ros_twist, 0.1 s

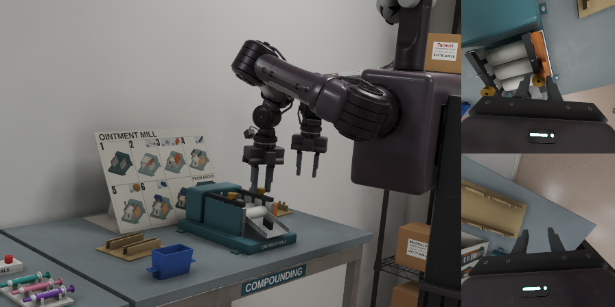R 460 -358 151, 0 0 -100, -95 -32 0, 40. L 464 -75 142, 0 0 -100, -53 -85 0, 33. Base. Camera -428 1528 549, 52 -84 -17, -84 -54 8

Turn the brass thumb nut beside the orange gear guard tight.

right_twist: {linear: {x: 0.000, y: 0.000, z: 0.000}, angular: {x: 0.00, y: 0.00, z: 0.00}}
right_gripper: {position: 0.040}
left_twist: {linear: {x: -0.001, y: 0.005, z: -0.001}, angular: {x: 0.02, y: 0.03, z: 2.23}}
left_gripper: {position: 0.033}
cmd_vel: {linear: {x: 0.000, y: 0.000}, angular: {z: 0.00}}
